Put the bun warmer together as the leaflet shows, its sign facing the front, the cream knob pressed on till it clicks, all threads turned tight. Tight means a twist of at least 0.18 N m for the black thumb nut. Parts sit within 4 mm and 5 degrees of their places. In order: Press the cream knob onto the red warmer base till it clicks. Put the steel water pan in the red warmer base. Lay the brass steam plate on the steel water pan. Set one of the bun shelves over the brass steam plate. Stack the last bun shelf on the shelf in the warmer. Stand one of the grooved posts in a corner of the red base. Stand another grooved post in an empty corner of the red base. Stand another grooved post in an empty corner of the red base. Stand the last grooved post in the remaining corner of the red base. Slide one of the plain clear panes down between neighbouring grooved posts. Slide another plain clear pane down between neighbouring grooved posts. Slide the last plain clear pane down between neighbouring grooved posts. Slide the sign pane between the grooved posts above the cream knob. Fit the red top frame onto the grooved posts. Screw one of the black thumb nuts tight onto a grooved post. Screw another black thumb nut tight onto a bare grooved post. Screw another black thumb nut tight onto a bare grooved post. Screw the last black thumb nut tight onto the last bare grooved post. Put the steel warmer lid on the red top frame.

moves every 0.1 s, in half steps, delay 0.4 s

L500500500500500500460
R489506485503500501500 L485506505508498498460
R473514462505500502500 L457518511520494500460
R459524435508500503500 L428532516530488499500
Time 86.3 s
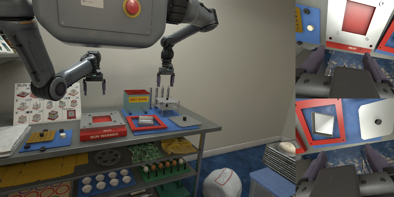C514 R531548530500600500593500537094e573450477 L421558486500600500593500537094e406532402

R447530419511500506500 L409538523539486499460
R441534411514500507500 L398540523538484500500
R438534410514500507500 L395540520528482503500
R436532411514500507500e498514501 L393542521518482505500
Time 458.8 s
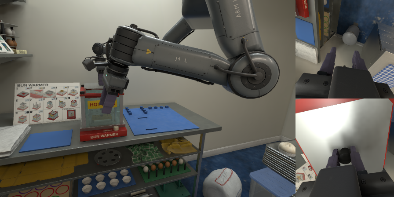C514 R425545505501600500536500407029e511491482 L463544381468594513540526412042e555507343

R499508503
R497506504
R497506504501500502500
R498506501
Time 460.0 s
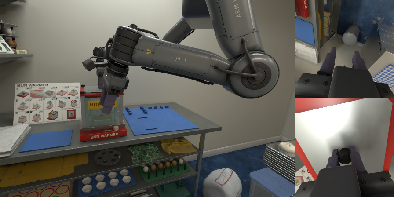C514 R425551506500600499535499407029e512491483 L463544381468594513540526412042e555507343

hold
hold
hold
hold
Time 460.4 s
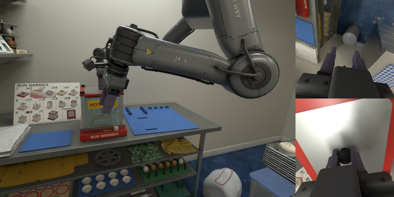C514 R425553506500600500535500406029e512491483 L463544381468594513540526412042e555507343

hold
R498500501500500500519
hold
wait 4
R503494501
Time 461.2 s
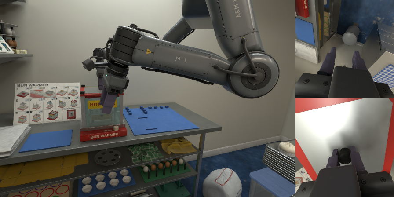C514 R424553506500600500535500407029e512491483 L463544381468594513540526412042e555507343

R504466500
R512442497499500503500
R535450490501500513500
R562474482505500520500
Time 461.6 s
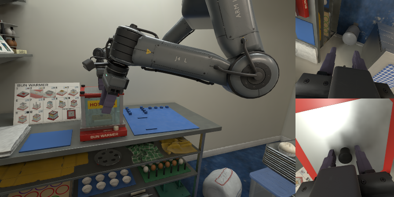C514 R424553506500600500535500406048e511491483 L463544381468594513540526412042e555507343

R579486476507500525500
R592484475508500532500
R606484472509500533500
R614486469509500533500
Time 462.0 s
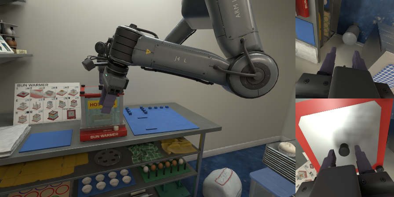C514 R428543505495600500535502406048e517496480 L463544381468594513540526412042e555507343

R605486471511500532500
R580488478507500525500
R552492484506500517500
R523496492502500510500
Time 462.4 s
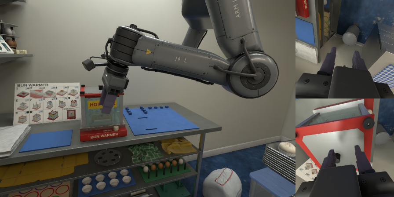C514 R448539500473596506533515407048e545511469 L463544381468594513540526412042e555507343

hold
hold
hold
hold
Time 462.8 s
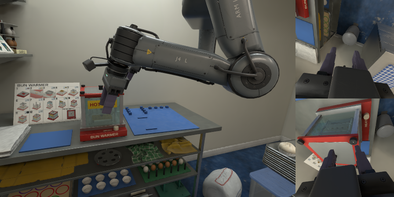C514 R466537495455588512529527408048e573514462 L463544381468594513540526412042e555507343

hold
hold
hold
hold
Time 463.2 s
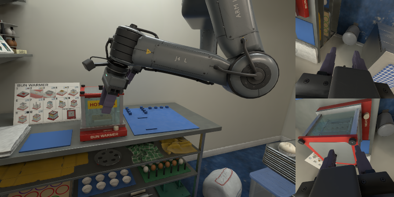C514 R467537495453588512528528408048e575514461 L463544381468594513540526412042e555507343

hold
hold
hold
hold
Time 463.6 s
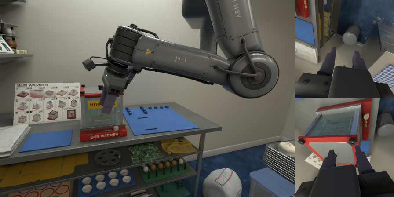C514 R467537495454588512529527408048e575514461 L463544381468594513540526412042e555507343

hold
hold
hold
hold
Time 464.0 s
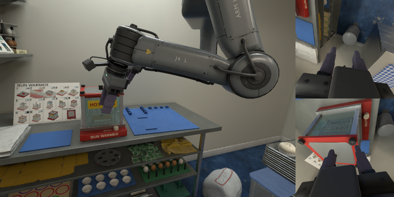C514 R467537495454588512529527408048e574514461 L463544381468594513540526412042e555507343

done
